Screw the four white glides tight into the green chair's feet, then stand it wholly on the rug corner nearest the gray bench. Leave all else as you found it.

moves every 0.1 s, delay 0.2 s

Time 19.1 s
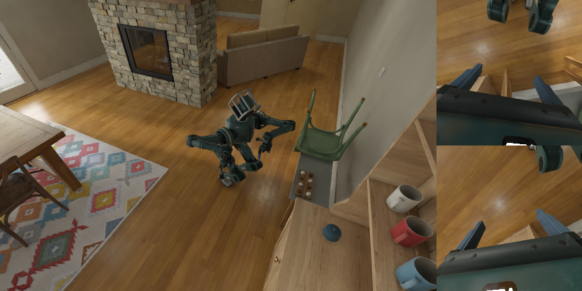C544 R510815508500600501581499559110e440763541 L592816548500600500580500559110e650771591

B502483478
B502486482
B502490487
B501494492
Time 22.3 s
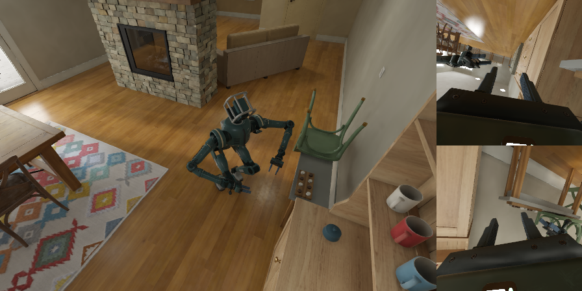C544 R567850487594533498483554583050e450819516 L619846529449540424581494442050e668796637

R546493509493481531500 L519498503513521474500
R546491509496492533500 L517499501518514476500
R545489509497501535500 L516499500520507477500
R544489513497508535500 L514497501522501477500
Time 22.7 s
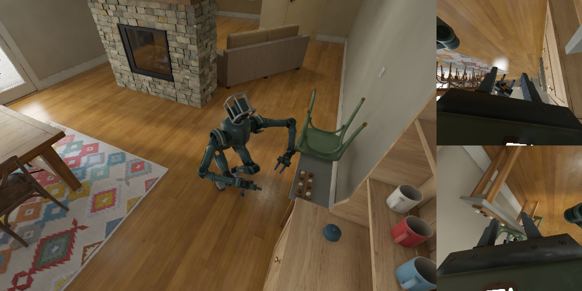C544 R588848492565573521431545556050e480811501 L629845530450574455545478413050e668785627

R544489519496513535500 L513496502523496477500
R538491522496516532500 L512495503522494478500
R533491522495516527500 L511495503520493480500e480469463
R524492518494513520500 L509495503516493483500
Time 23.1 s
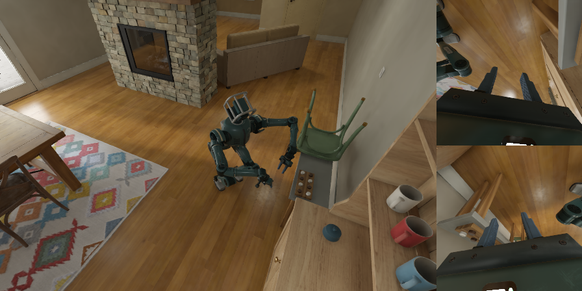C544 R605845497528595511425514565050e519795502 L635843531476595479542491410050e663770611

R517491513494510515500 L507495502512495487500
R509494506496506508500 L504497502507498493500
R504498503
hold
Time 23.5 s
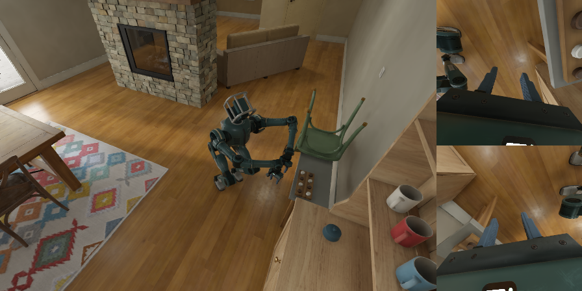C544 R614841503501600501436500577050e540788513 L639841532499600499548500412050e656763601

R500501500500500500500 L500500500500500500500
hold
hold
B505500503
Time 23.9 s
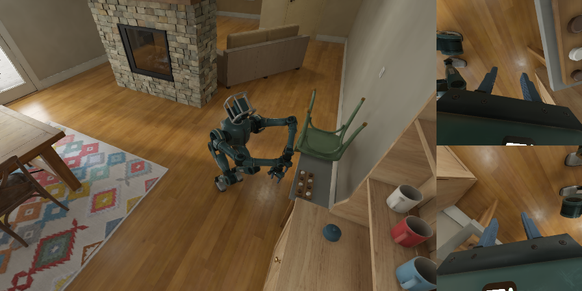C544 R614841504500600500437500578050e540788513 L639841532500600500548500412050e656763601

B516500510
B530499519
B541499526
B552499533
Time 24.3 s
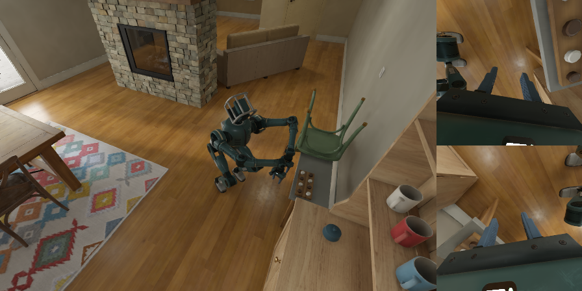C544 R620841500500600500435500576050e546788508 L644840530500600500551500414050e660763599

B558499537
B562499540
B563500540
B562500539
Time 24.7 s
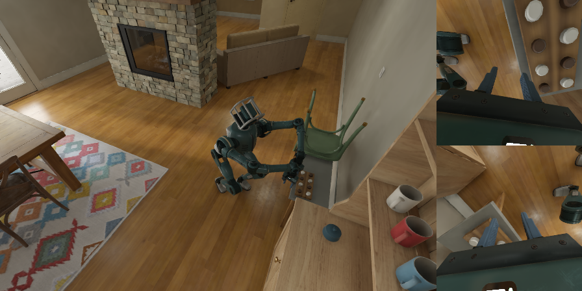C544 R648841488500600500426500567050e569788489 L668841520500600500561500421050e673763592

B557500536
B549499532
B538499525
L499500500 B527499517
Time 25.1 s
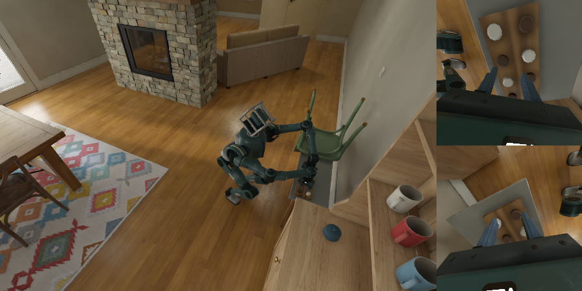C544 R671841481500600500420500560050e596788472 L688841514500600500568500427050e688763586

B514500509
hold
hold
hold
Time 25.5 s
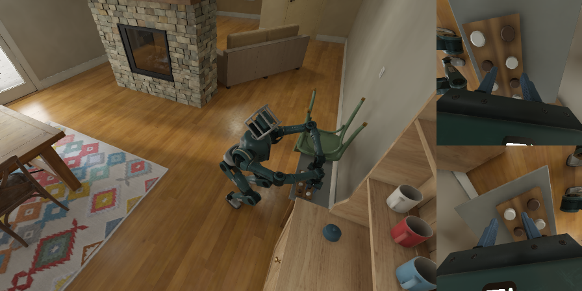C544 R679841479500600500418500557050e605788468 L695841513500600500571500429050e692763584

R500500500
hold
hold
R503508502500503500500 L502507499500498500500
R506516505500506500500 L505515499500497500500
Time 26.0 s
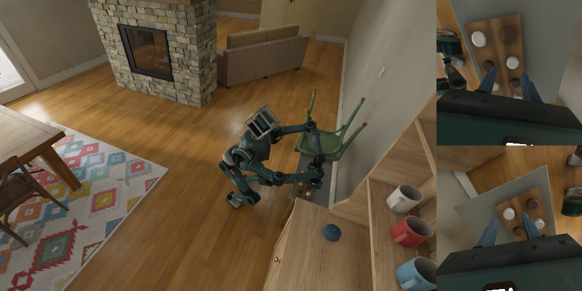C544 R678841479500600500418500557050e604788468 L694841513500600500571500429050e692763585

R507524506500507500500 L505523499500496500500
R506525505500507500500 L504524499500496500500
R503525503500505500500 L503523499
R502521501 L502520499500499500500e503512497
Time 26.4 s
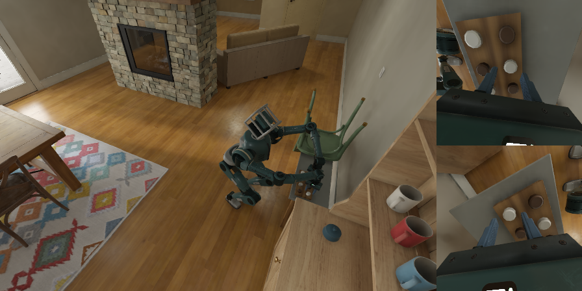C544 R681850481500600500424500565050e607793471 L696849513500600500574500433050e693767582

R501516501 L501514500e504514500
R500510501500500499492 L501509500499500500492e503510501
R500505500 L500505500e502506502
R500502499500500500500 L500502500500500500500
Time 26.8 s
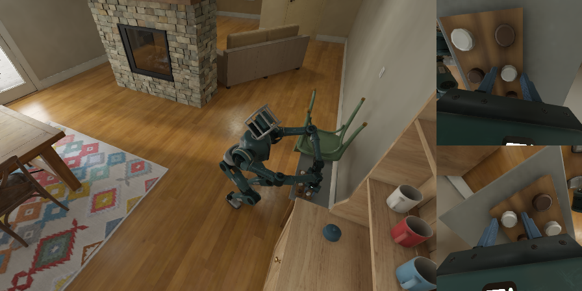C544 R681857482500600500425500566050e607796472 L697856512500600500575500434046e694772582

hold
hold
R500500500500500500480 L499500500500500500480
hold
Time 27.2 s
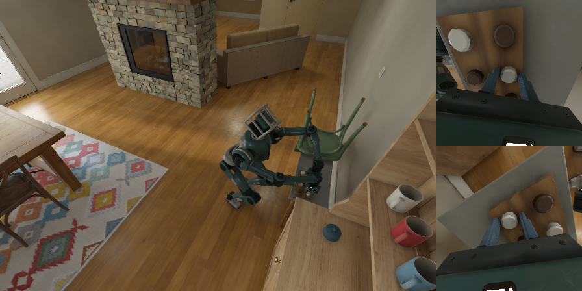C544 R681857482500600500425500566042e607796472 L697856513500600500575500434042e695772582

hold
hold
hold
R500496500 L500496500
R500490500 L500490500
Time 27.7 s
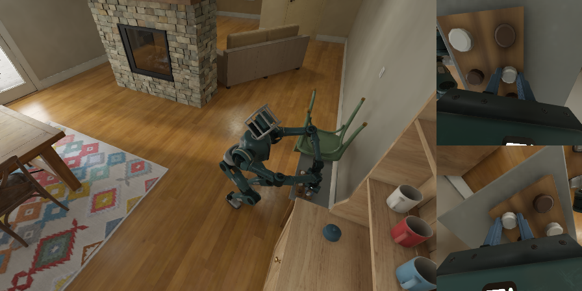C544 R681857482500600500425500566033e607796472 L697856513500600500575500434033e695772582

R500480500 L500480500
R500472500 L500473500
R500466501 L501467500
R500465500 L500465500
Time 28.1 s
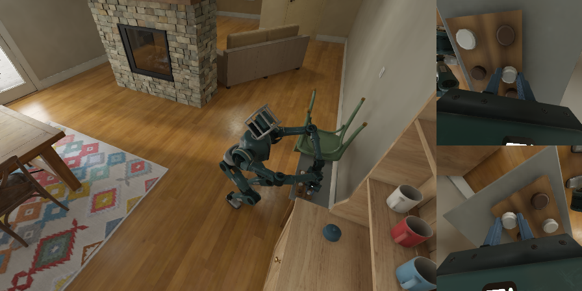C544 R682850482500600500425500566033e607792472 L697849512500600500575500434033e694769583

R500470500 L500470500
R500479500 L500478500
R500489500 L501488500
hold
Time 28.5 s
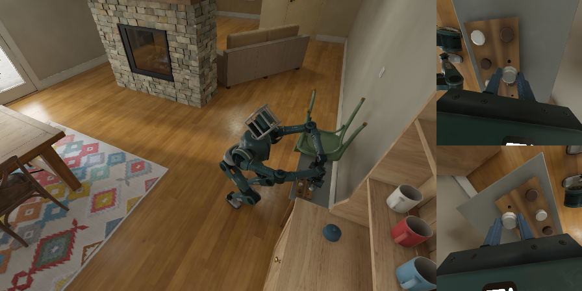C544 R681837482500600500425500566033e607786472 L697836513500600500575500434033e693764586

hold
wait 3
R500498500 L500498500
R500494500e500495500 L500495500e499493499
R500490500e500490500 L500490500e499488499
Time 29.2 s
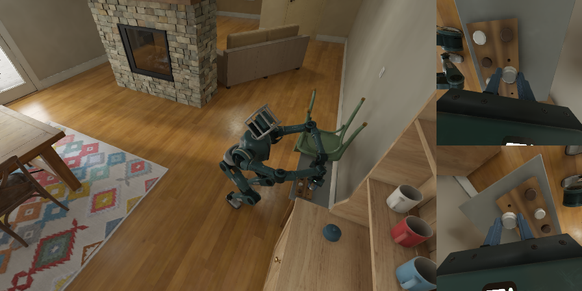C544 R681836482500600500425500566033e607785472 L697835513500600500575500434033e693764586

R500487500e500486500 L500486500e500485499
R500484500e500483500 L500483500e500483500
R500480500e500481500 L500480500e500481500
R500476500e500478500 L500476500e500479500
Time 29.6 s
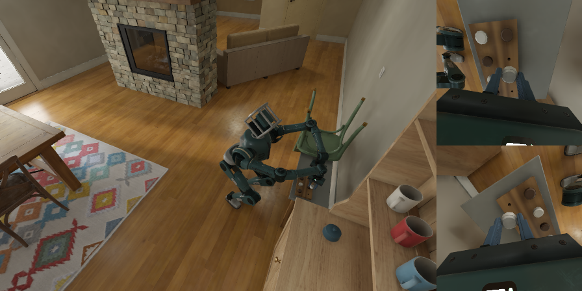C544 R682831482500600500425500566033e607780472 L697830513500600500575500434033e692758586

R500474500e500476500 L500474500e500477500
R500475501e500476500 L500475500e499476500
R500477500e500478500 L500478500e499478500
R500481500e500481500 L500482500e500481500
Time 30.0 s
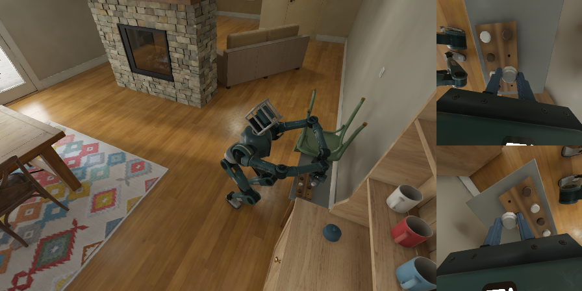C544 R682821482500600500425500566033e607770472 L697820513500600500575500434033e692748586

R500481500e500481500 L500481500e500481500
R500481500e500481500 L500481500e500481500
R500481500e500481500 L500481500e500482500
R500482500e500482500 L500482500e500482500
